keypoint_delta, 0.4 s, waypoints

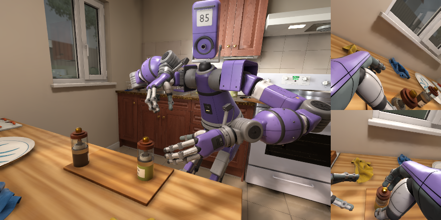R -4 116 571, 24 93 -29, -77 0 -64, 50, tips 15 14 124, 23 79 125, 6 79 125, -10 40 66. L 40 207 461, -85 34 41, 44 1 90, 96, tips 15 12 123, 21 -105 124, 4 -106 125, -12 -106 122. Base. Camera 368, 1 21 98, 100 -3 0

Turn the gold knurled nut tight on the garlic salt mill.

R500500500504501504497501498t500500500i500501500m500501500r500500500 L502497499501499500501499500t500500500i500500500m500501500r500500500 B500500500
